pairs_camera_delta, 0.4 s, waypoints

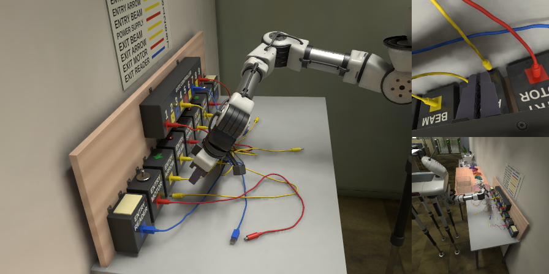R -30 111 1014, -42 66 62, -43 45 -78, 4. Base. Camera 643, -8 -88 -47

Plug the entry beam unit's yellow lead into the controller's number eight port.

position x=-43 y=+29 z=+24 rotation rx=-0.2 ry=-0.1 rz=+0.1 grip=+24 | base forward=+0 left=+0 turn_left=+0.0
